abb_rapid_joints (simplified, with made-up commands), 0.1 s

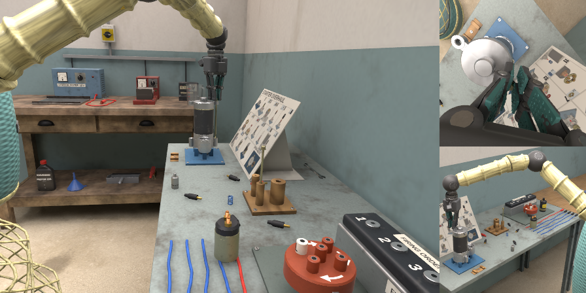R joints 126 16 50 75 -49 -76 -49, 867 -42 246, 0 0 -100, 100 2 0, 9. Torso joints 564. Base. Camera 242 -1064 392, 52 81 -29, 85 -53 3
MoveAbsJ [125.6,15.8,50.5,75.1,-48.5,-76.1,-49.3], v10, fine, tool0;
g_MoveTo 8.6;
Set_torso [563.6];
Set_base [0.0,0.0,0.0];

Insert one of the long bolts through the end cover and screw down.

MoveAbsJ [126.2,15.0,48.8,74.6,-46.9,-75.4,-42.2], v80, fine, tool0;
g_MoveTo 0.0;
